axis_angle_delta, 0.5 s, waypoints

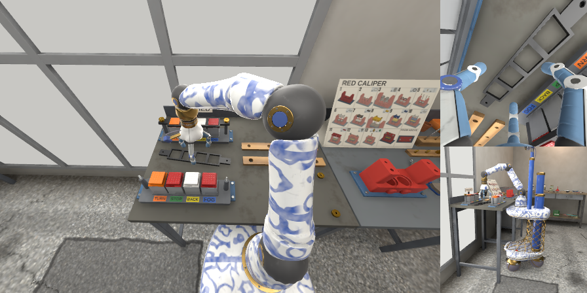R 430 259 922, -2 -1 -100, 100 1 -2, 104, tips 0 -60 147, 52 30 146, -52 30 146. Base. Head 0 50. Camera 17 151 1440, 64 0 -77, 0 -100 0

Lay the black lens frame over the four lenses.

position: 1.8 0.8 -3.2; rotation: 0.00 -0.15 -0.99 10.0; gripper: 10.5; thumb: 0.0 0.0 0.0; index: 0.1 0.1 0.0; middle: 0.0 0.0 0.0
base: 0.0 0.0 0.0
